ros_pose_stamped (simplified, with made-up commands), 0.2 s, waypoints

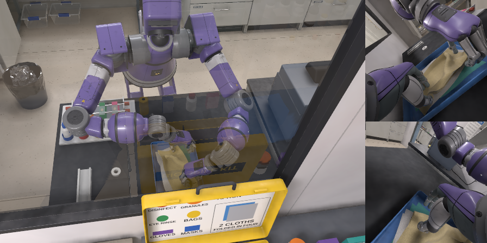R 398 17 46, 0 0 -100, -1 100 0, 44, tips 15 17 124, 21 76 126, 4 76 125, -13 76 122. L 553 20 45, 0 0 -100, 22 98 0, 23, tips 15 -28 124, 21 -66 125, 4 -66 125, -12 -66 121. Base. Camera 1152 -252 1169, -61 22 -76, 28 96 5
right_pose: {position: {x: 0.3982, y: 0.0168, z: 0.0455}, orientation: {x: 0.007, y: -1.000, z: 0.000, w: 0.000}}
right_gripper: {position: 0.0443}
right_thumb: {thumb_x: 0.0147, thumb_y: 0.0169, thumb_z: 0.1243}
right_index: {index_x: 0.0208, index_y: 0.0760, index_z: 0.1256}
right_middle: {middle_x: 0.0041, middle_y: 0.0763, middle_z: 0.1253}
right_ring: {ring_x: -0.0129, ring_y: 0.0764, ring_z: 0.1220}
left_pose: {position: {x: 0.5528, y: 0.0205, z: 0.0453}, orientation: {x: -0.109, y: -0.994, z: -0.001, w: 0.002}}
left_gripper: {position: 0.0227}
left_thumb: {thumb_x: 0.0147, thumb_y: -0.0280, thumb_z: 0.1242}
left_index: {index_x: 0.0211, index_y: -0.0657, index_z: 0.1251}
left_middle: {middle_x: 0.0039, middle_y: -0.0658, middle_z: 0.1251}
left_ring: {ring_x: -0.0124, ring_y: -0.0659, ring_z: 0.1214}
base: {forward: 0.0000, left: 0.0000, turn_left: 0.000}

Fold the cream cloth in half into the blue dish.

right_pose: {position: {x: 0.3982, y: 0.0195, z: 0.0446}, orientation: {x: 0.007, y: -1.000, z: 0.000, w: 0.000}}
right_gripper: {position: 0.0441}
right_thumb: {thumb_x: 0.0149, thumb_y: 0.0171, thumb_z: 0.1239}
right_index: {index_x: 0.0209, index_y: 0.0759, index_z: 0.1256}
right_middle: {middle_x: 0.0041, middle_y: 0.0764, middle_z: 0.1252}
right_ring: {ring_x: -0.0126, ring_y: 0.0757, ring_z: 0.1220}
left_pose: {position: {x: 0.5528, y: 0.0204, z: 0.0453}, orientation: {x: -0.109, y: -0.994, z: -0.001, w: 0.002}}
left_gripper: {position: 0.0226}
left_thumb: {thumb_x: 0.0146, thumb_y: -0.0274, thumb_z: 0.1242}
left_middle: {middle_x: 0.0040, middle_y: -0.0659, middle_z: 0.1251}
left_ring: {ring_x: -0.0127, ring_y: -0.0663, ring_z: 0.1220}
base: {forward: -0.0002, left: 0.0001, turn_left: 0.000}
